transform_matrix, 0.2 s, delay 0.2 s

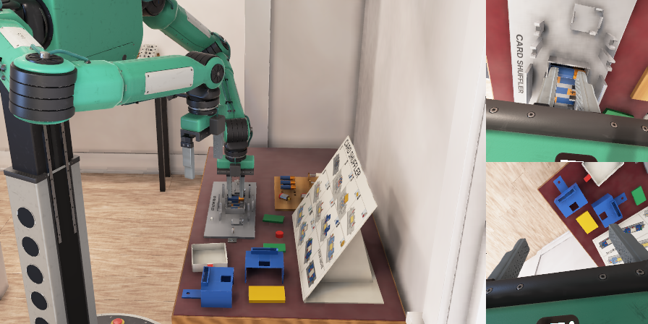R 489 -107 352, 0 0 -100, 0 100 0, 110. L 330 334 40, 0 0 -100, 90 43 0, 24. Base. Camera 1129 -1153 902, -42 81 -41, 89 46 0
right matrix: -1.000 0.001 -0.002 0.489 0.001 1.000 -0.001 -0.107 0.002 -0.001 -1.000 0.352; gripper: 0.110
left matrix: -0.434 0.901 0.001 0.330 0.901 0.434 -0.002 0.334 -0.002 0.001 -1.000 0.040; gripper: 0.024
base: 0.000 0.000 0.000

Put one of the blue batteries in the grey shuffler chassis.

right matrix: -1.000 0.000 -0.002 0.489 0.000 1.000 0.000 -0.108 0.002 0.000 -1.000 0.352
left matrix: -0.433 0.901 0.003 0.330 0.901 0.433 0.000 0.334 -0.001 0.003 -1.000 0.022
